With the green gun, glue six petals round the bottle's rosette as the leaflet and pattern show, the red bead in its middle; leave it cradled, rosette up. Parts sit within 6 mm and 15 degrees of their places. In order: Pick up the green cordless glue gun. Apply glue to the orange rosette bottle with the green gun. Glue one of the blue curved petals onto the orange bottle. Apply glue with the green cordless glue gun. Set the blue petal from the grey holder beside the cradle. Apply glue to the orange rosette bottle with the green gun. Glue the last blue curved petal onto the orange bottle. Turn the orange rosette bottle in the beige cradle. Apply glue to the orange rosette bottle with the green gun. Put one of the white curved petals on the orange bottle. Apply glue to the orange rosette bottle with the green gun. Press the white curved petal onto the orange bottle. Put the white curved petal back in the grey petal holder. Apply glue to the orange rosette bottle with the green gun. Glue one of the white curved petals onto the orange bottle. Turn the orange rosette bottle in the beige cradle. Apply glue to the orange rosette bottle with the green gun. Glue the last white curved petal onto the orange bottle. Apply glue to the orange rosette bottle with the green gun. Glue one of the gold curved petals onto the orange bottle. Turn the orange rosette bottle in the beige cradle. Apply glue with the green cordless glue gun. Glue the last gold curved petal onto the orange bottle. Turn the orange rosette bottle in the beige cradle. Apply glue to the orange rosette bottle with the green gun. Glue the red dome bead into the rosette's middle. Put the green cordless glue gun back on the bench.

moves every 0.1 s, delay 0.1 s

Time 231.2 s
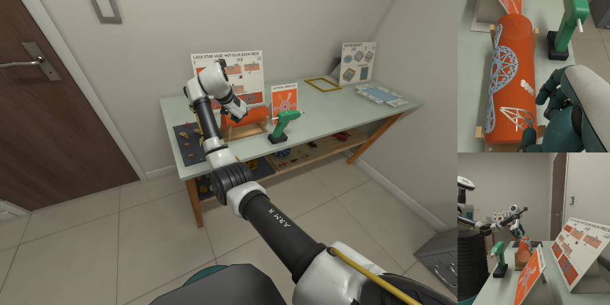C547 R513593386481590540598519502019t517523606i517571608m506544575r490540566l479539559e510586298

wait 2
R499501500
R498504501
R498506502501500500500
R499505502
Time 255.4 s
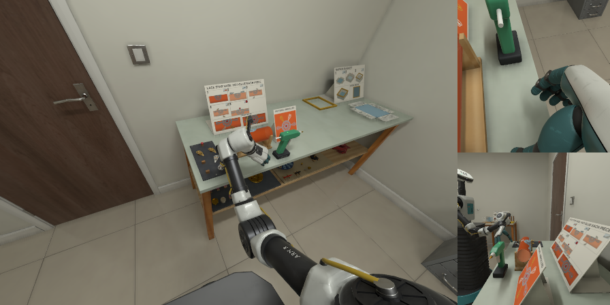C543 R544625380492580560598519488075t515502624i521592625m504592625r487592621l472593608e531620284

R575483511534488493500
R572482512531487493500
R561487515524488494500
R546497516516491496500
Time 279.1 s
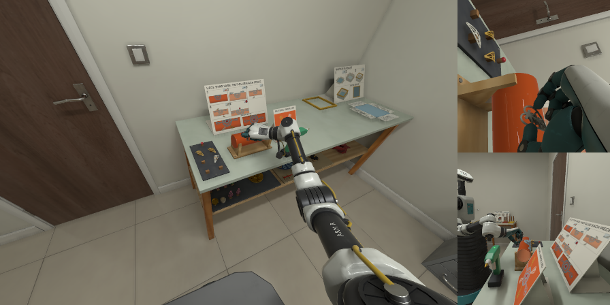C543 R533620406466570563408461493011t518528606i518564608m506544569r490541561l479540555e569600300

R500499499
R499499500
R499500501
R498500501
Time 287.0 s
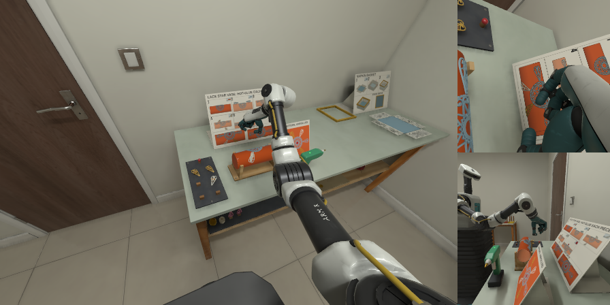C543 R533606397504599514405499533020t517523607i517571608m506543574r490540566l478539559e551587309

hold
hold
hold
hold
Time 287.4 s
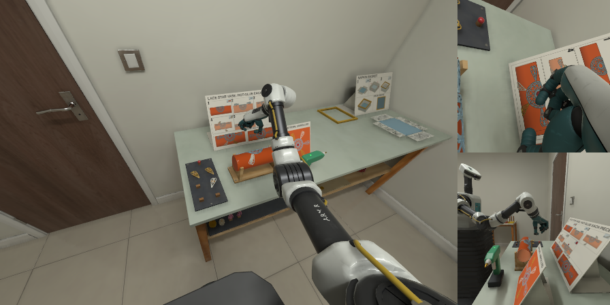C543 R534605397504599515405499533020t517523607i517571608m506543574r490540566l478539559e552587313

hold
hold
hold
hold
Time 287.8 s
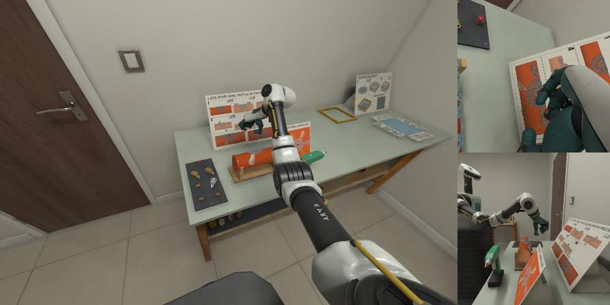C543 R534606398504599514405499533020t517523607i517571608m506543574r490540566l478539559e551586312

hold
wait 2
Rt500499501i500502502m500500501
Rt500494509i500509511m499501513r499500504l501500502
Rt501482516i501522516m498513534r499503529l502496514
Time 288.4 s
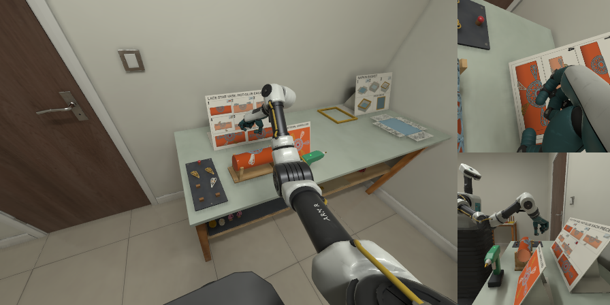C543 R534606398504599514405499533020t517522607i517572609m506543574r490540566l478539559e551587312

Rt501472515i502529513m498542547r497529552l499512540
Rt499473507i505523504m499554535r496556549l494544546
Rm500547516r498561525l491565527
Rt497493499m500526502l493550504
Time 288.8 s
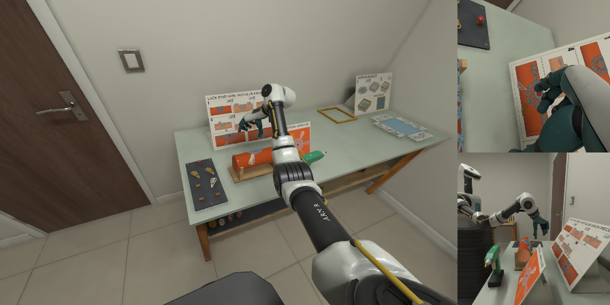C543 R534606398504599514405499533081t518495624i519603625m504579623r487566618l478550600e551587312

Rm500512500r501517498l499522495
Rt499499500l501508496
Rl501505497
R499499497499502498500t500505502i500502500m500500499r500497500l500501500
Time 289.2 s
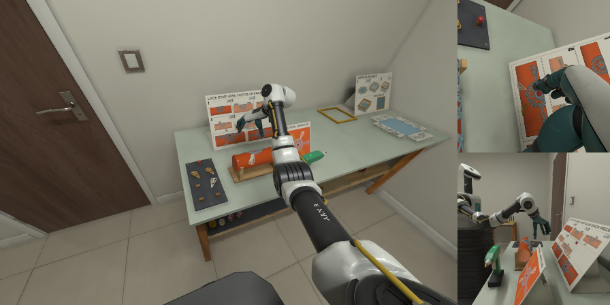C543 R534606398504599514405499533096t515488623i521601626m504606626r487606622l472601604e551587312

R497501494495507494500t500509502i500501500m500499500
R493505490490515487500t500501500i500502499
R490509484484525478500t500503501i500497501m500497501
R488513478481533472500t500499500i500499500m500499500
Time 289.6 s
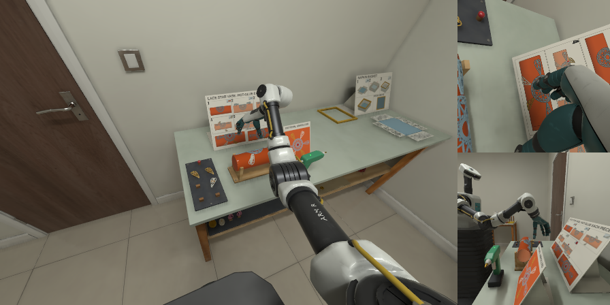C543 R533607396513599507409509541096t515494624i521602625m504606625r487603622l472602604e547587313

R487516473481537468500t500504501i500497501m500499500
R490517472485536467500
R496517472489530471500
R501517475493521478500
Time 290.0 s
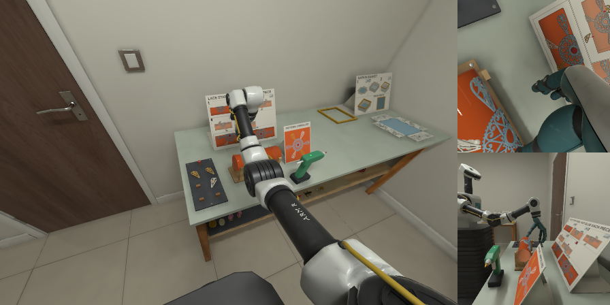C543 R530613386544584469449552568090t515496625i521598627m504604626r487603622l472602604e528584312

R505514482496511488500t500495499i500504499m500498500
R505509489499504495500
R504503494
hold
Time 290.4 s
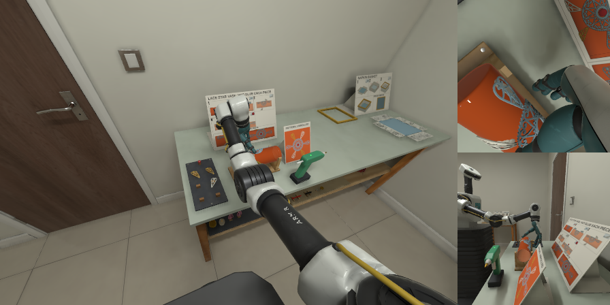C543 R532619378552572454475565572094t515493624i521601626m504603626r487603622l472602604e523588309

R499499498
hold
hold
hold
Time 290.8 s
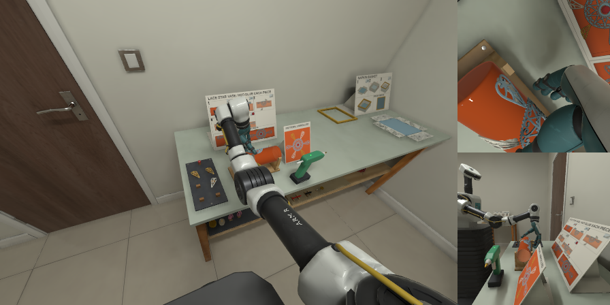C543 R532619378553572454475565572096t515492624i521602626m504602626r487603622l472602604e523589309

R501500497
R503503496500501500500
R506508493
R508510492t500504500i500497500m500496500r500496500l500499500
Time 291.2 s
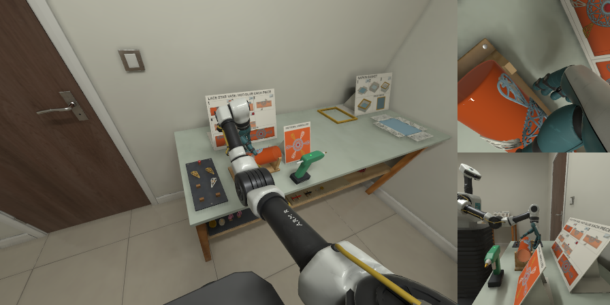C543 R533621377552572454475565572096t515492624i521602626m504602626r487603622l472602604e524590308

R507510492499500500500
R505506494t500505500i500496500m500496500r500496500
R502502496t500505500i500497500m500496500r500496500l500496502
Rt500505500i500496500m500496500r500496500l500486505
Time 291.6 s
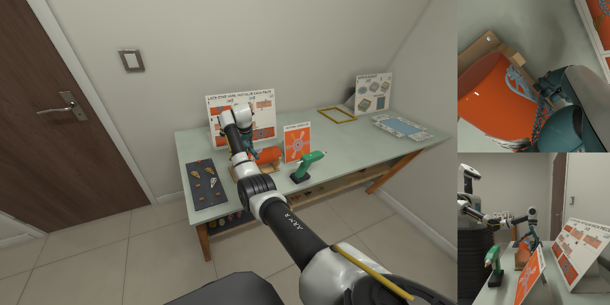C543 R536625374552571453475565572086t515497624i521597626m504598626r487598622l472600604e526594307

Rt500505500m500495500r500496500l500482505
Rt500505500i500497500m500495500r500496500
Rt500499500i500497500m500495500r500496500l501492501
Rt500499500i500497500m500495500r500496500l501494500
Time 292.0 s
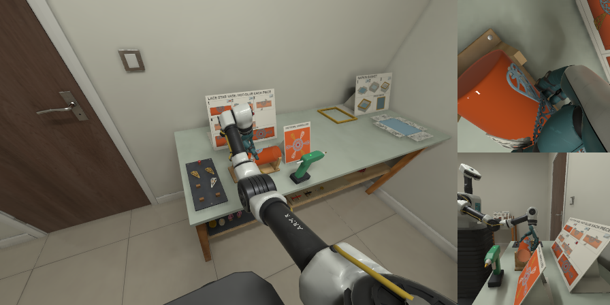C543 R536625374552571453475565571077t515501624i521593626m504592626r487593622l472582609e526595306

Ri500497500m500495500r500496500l500495500
Ri500497500m500495500r500496500l500495500
Ri500497500m499500500r500496500l500495500
R500498498i500497500m500501500r500496500l500495500
Ri500497500r500495500l500495500
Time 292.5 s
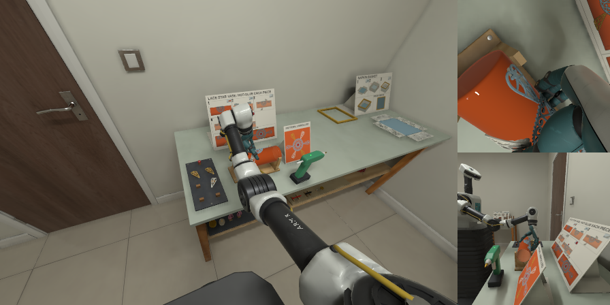C543 R536625374552571453475565571074t515499624i521589626m504588626r488588622l472575609e526595306

Ri500497500r500500499l500501500
Ri500497500r500501500
Rt500505501i501500500m500499500r500499500l500512500
Rt500512501i500497500m500497500l500510500
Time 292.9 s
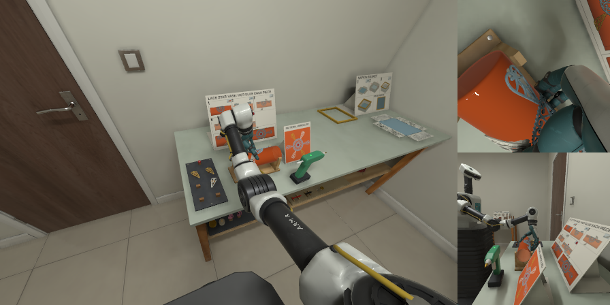C543 R536625374552571453475565571074t515498624i521587626m504589626r487587621l472575609e526595306

Rt500518501i500492500m500495499l500508500
Rt501519500i499491500r500497500l500502500
R499498499501500500500i500490500m500495499l500499500
R499498498505500501500l501500500
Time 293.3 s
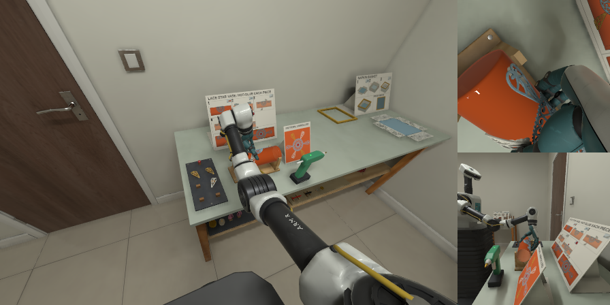C543 R536625374552571453475565571071t515502625i521587626m504588625r487587622l472585609e526595306

R500497497509500503500
R500496496516500506500l500499500
R501496495522500508500l499500500
R502496494526500509500
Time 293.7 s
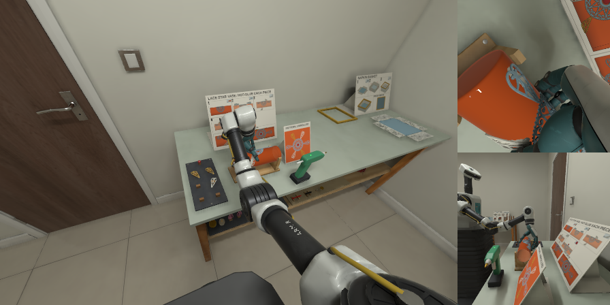C543 R536624374548581465472552581071t515501625i521587626m504587625r487587622l473584609e528601303

R502496494527501509500
R502496494528501510500
R502497494528500510500
R502498493528500510500
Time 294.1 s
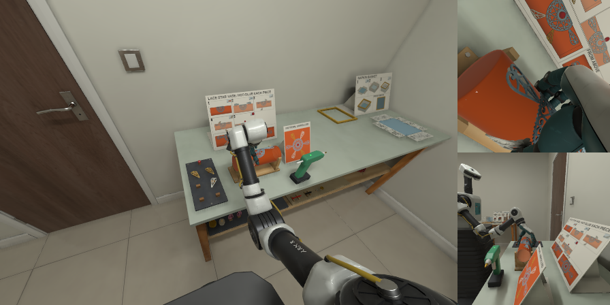C543 R536624374537593498468514594071t515501625i521587626m504587625r487587622l472585609e535616290

R502498493528501510500
R501499493528501510500
R501500494528500510500
R502500494529500510500
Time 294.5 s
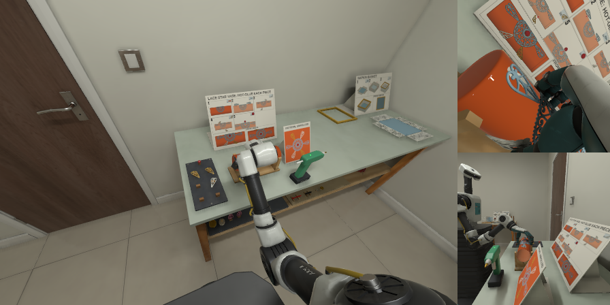C543 R536624373524591534469474591071t515501624i521587626m504587625r487587622l472585609e543628273

R502501494529501510500
R502501494528501510500
R501502495526500509500
R501501496521500507500
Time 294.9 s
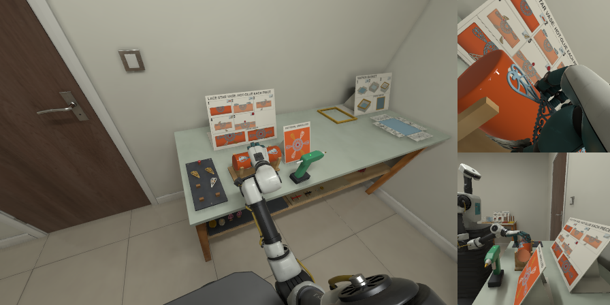C543 R537623372514574566475438574071t515501625i521587626m504587625r487587622l472585609e552634253

R499502497514499505500
hold
hold
R499498499501500500500
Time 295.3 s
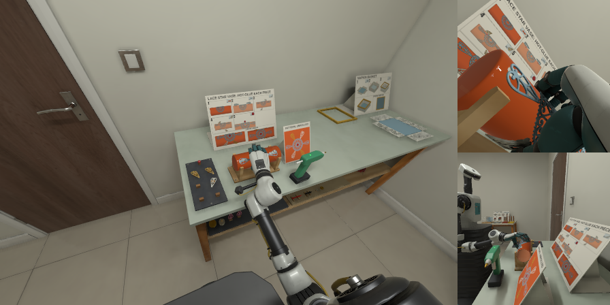C543 R536624372509562578479425563071t515501625i521587626m504587625r487587622l472585609e558634246

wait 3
Rt500509501i499495500m500498500r500498500
Rt499500500i500499500m500499500r500499500
Rt500498500i500502500m500502500r500502500l500502500
Rt500496500i500505500m500505500r500505500
Rt500491499i500513500m500514500r500514500l500513496
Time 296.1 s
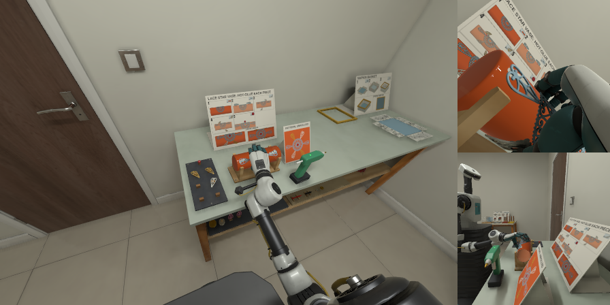C543 R537624372509562578479425562073t515499624i521588626m504588625r487587622l472586609e559634246

Rt500489498i500513500m500515500r500515500l500515494
Rt500495500m500510500
Ri500503499
hold
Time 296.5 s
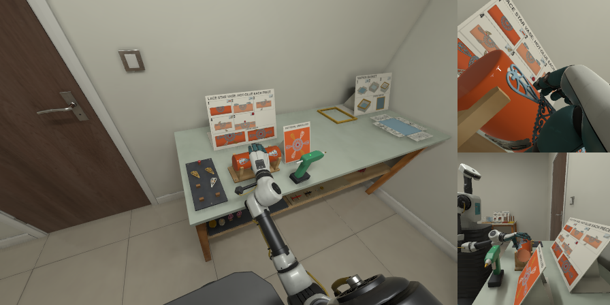C543 R537624372509562578479425562096t515489623i521602625m504603625r487603622l472599605e559634246

hold
R499498498i500501500
R499496496
R499492494497501499500
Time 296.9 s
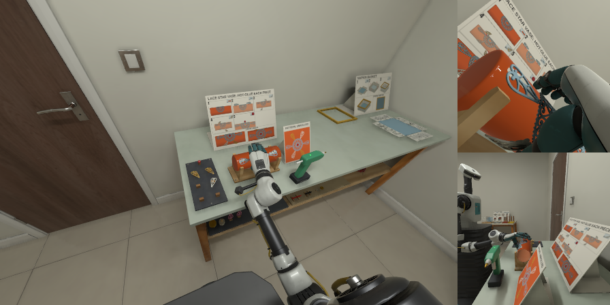C543 R536624372509562578479425562096t515491624i521603625m504603625r487603622l473599605e558634246

R498488493491501497500
R496486495484500495500
R494486499478499492500
R494487503473499490500
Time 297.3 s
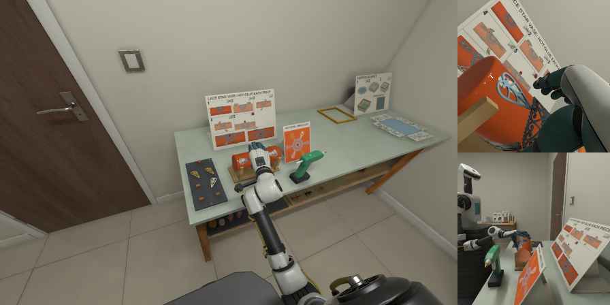C543 R536621370512570571477433570096t515491624i521603625m504603625r487603622l473599605e554635248

R494489506469500488500
R494491508467500488500
R494494510467500488500
R494496512466500488500
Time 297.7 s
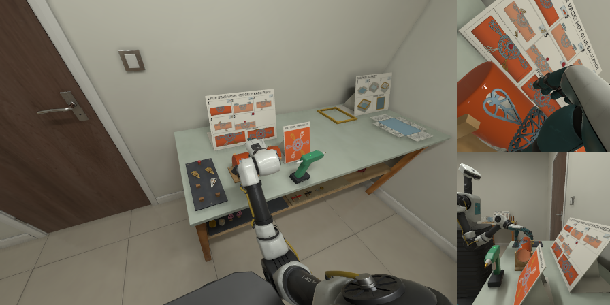C543 R534618371524591534469475591096t515491624i521603625m504603625r487604622l473599605e540626275

R494498512466500488500
R494499512467500488500
R495500511469500489500
R496501510471500490500
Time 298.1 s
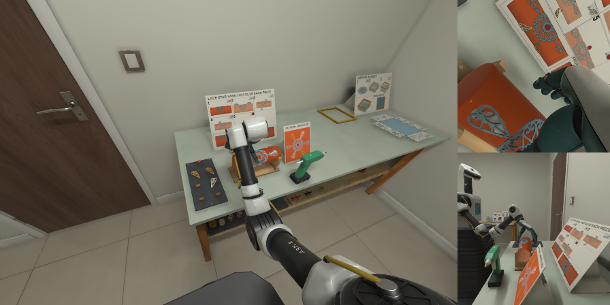C543 R533618374537593496468517593096t515491624i521603625m504603625r487604622l473599605e532614292

R496503508475500491500
R496504507477500491500
R497504505480500492500
R498503504484500494500
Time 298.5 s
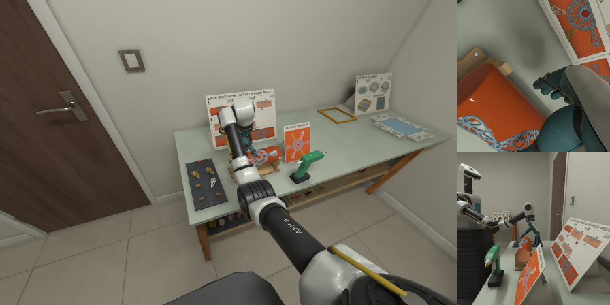C543 R532619377548579463473554580096t515491624i521603625m504603625r487604622l473599605e525596305

R499502502490500496500
R499500500495500498500
hold
hold
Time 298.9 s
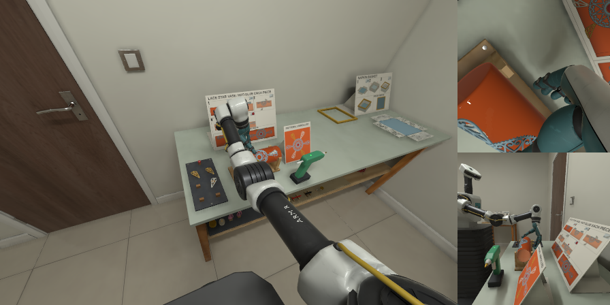C543 R532620378553569450477568569096t515491624i521603625m504603625r487604622l473599605e523585310

hold
R501500497
R503503495
R506507492
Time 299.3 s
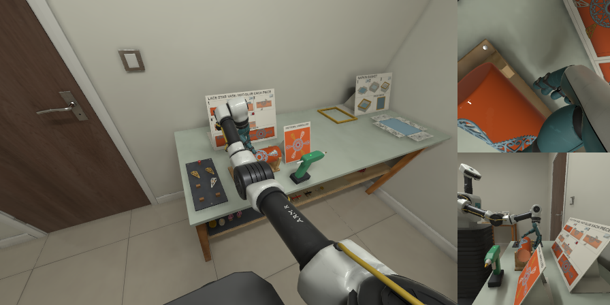C543 R532620378553569450476568569096t515491624i521603625m504603625r487604622l473599605e523585310

R508509490t500505501i500496501m500495500r500495500l499500500
R507508491501499500500
R505505493t500503500i500497500m500501500
Rt500506501i500498500m499500500
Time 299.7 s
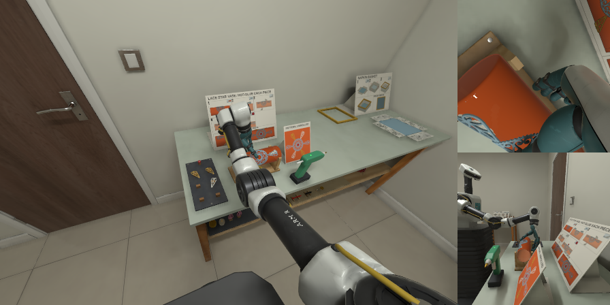C543 R535624375553569451476568569090t515494625i521600626m504600625r487600622l472597606e525592308

Rt500500499m500499500l500502499
Rt500507501i500498501m500496500
Rt500513501i500495501m500495500r500496500l500499501
Rt500522501i500489501m500493500r500495500l500497501
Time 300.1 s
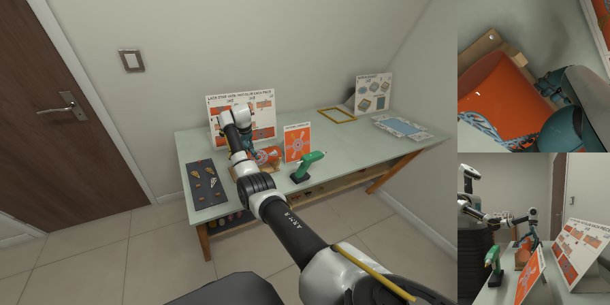C543 R535625374553569451476568569086t515497625i521598626m504599625r487599622l473597606e525593307

Rt501523501i500490501m500494500
Rt501523500i500492500m500495500r500497500l500498501
Rt501522499i499493500m500496500r500497500l500498501
Ri499492500
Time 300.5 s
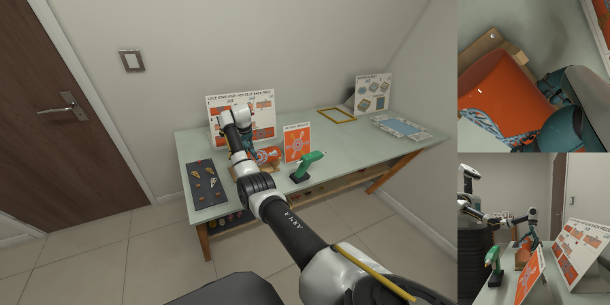C543 R536624375553569451476568569073t515503625i521591627m504592625r487594622l473594607e525593308

R499498501
R499494500i500493500
R499488500
R499480500
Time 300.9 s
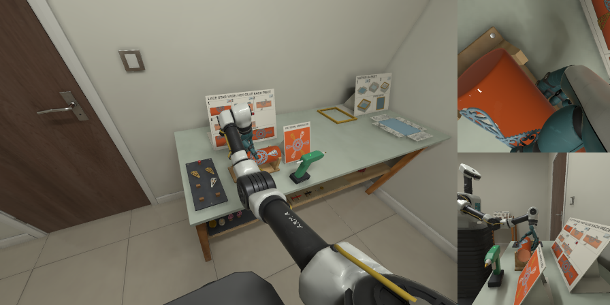C543 R536624374553569451476568569073t515504625i521591627m504591626r487592622l473593608e525593308

R498476501t500521499i499487500m500494500r500497500l500498501
R498478500m500493499
R498486500
Ri500486500r500497500
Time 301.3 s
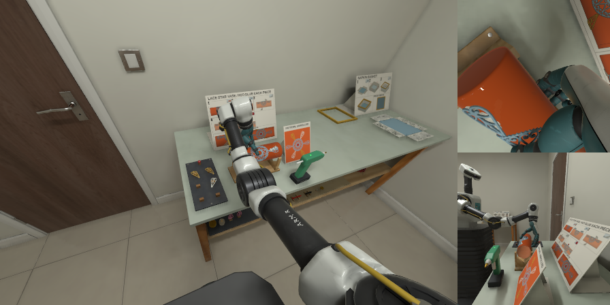C543 R535617374553569451476568569072t515505625i521592626m504592625r487590622l473591608e525590309

hold
R500497498
hold
hold
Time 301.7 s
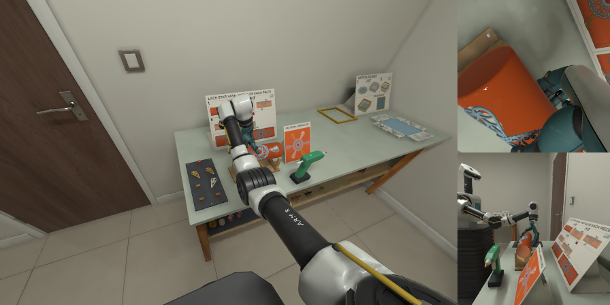C543 R535616374553569451476568569072t515505625i521592626m504592625r487589622l473591609e525590309

R500497498505501502500
R500496497510501504500
R501495495517500506500
R501495494523500508500
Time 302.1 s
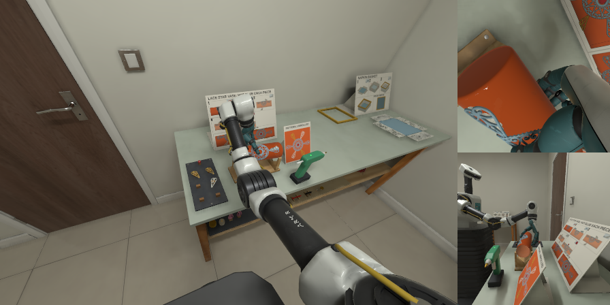C543 R536616374551573455475563574072t515505625i521592626m504592625r487589622l473591609e526593307

R502495494526500509500
R502495494526500509500
R502496494526500509500
R501497494526501509500
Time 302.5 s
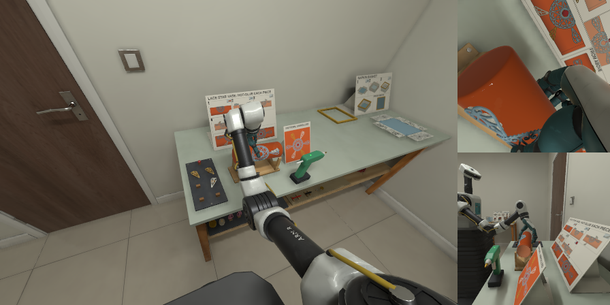C543 R536615374542589483469532590072t515505625i521592626m504592625r487589622l473591609e531608298

R501497494526500509500
R501497493526500509500
R502498493526500509500
R502499494526500510500
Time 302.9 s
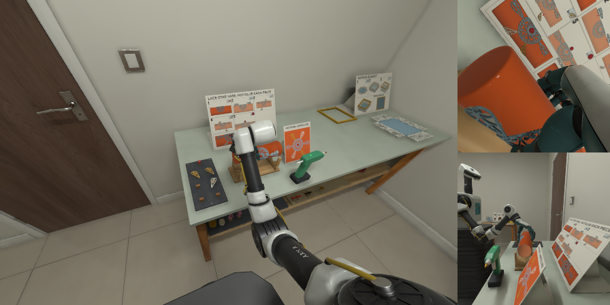C543 R536614373531594517467494594072t515505625i521592626m504592625r487589622l473591609e538621284

R502500494526500510500
R501500494526500509500
R501500494526500509500
R501501494526500509500
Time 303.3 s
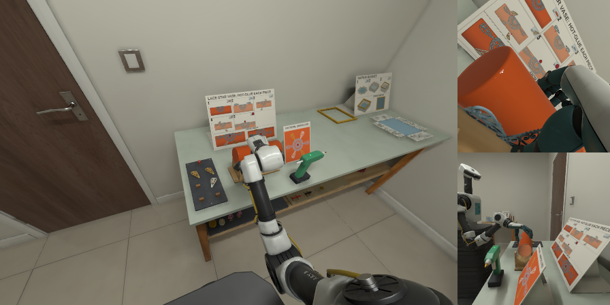C543 R536614372519585549471457585072t515505625i521592626m504592625r487589622l473591609e548631266

R501502495525500509500
R501504496522500507500
R500509497514500505500
R499515498507499502500
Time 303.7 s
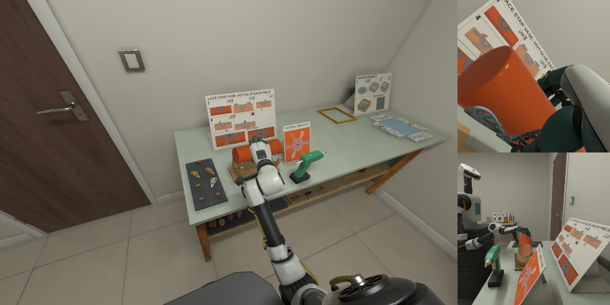C543 R537615372511566575478428566072t515505625i521592626m504592625r487589622l473591609e555634251

R498517499
R499517499501500500500
R499513499
R500509501
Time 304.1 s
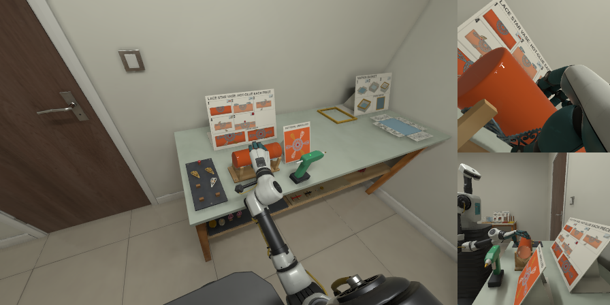C543 R536621371509561579479424561072t515504625i521591626m504592625r487589621l473591609e558634246

hold
hold
hold
R499498500
hold
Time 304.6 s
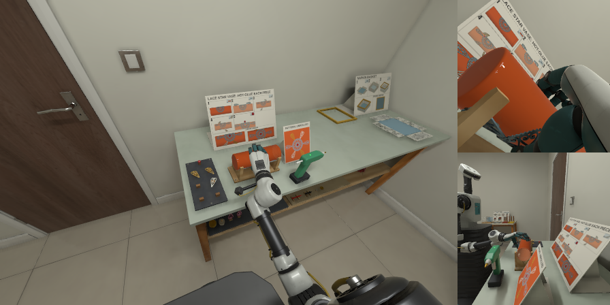C543 R536623372509561579479424561072t515504625i521591626m504591625r487589621l473591609e559634246

hold
hold
R499499500t500513500i499492501m500497500
Rt500502500i500499500m500499500r500499500
Rt500498500i500502500m500502500r500502500l500502499
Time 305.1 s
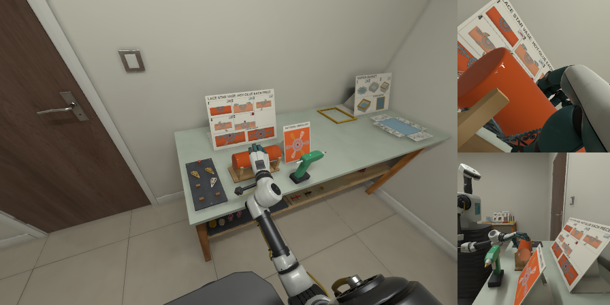C543 R536623371509561579479424561073t515504625i521591626m504591625r487589621l473591609e559634246

Rt500497500i500504500m500504500r500504500l500504499
Rt500493500i500508500m500510500r500512500l500508497
Rt500489499i500509500m500510500l500508497
Rt500489498r500509500l499508496
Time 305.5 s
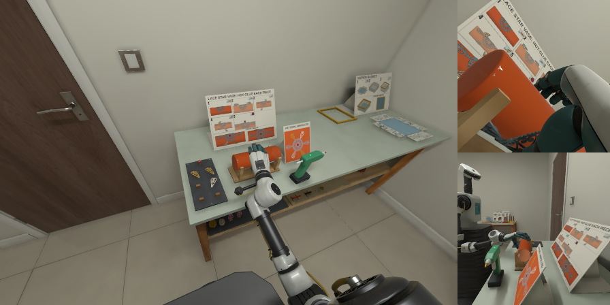C543 R536624371509561579479424561087t515497625i521598626m504598625r487597622l473596606e559634246

Rt500495499i500503499r500505500
Rt500499500
Rt500502500
R499496497i500503499
